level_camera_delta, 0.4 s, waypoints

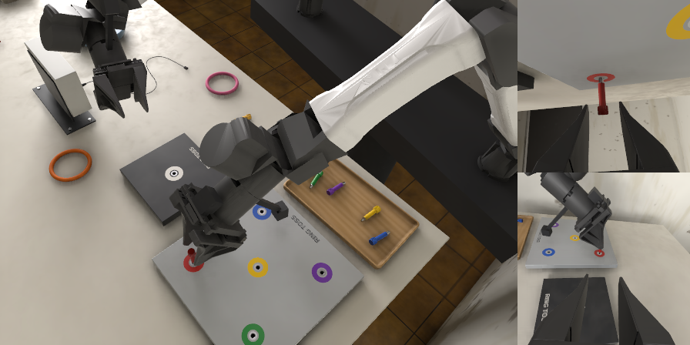R -185 438 441, 42 36 -83, -87 -10 -48, 36. L -76 549 244, -69 59 -41, 52 1 -86, 36. Camera 1406, 3 81 59, 100 -4 0

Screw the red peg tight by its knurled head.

R500500500500500500500 L496496502499434502500
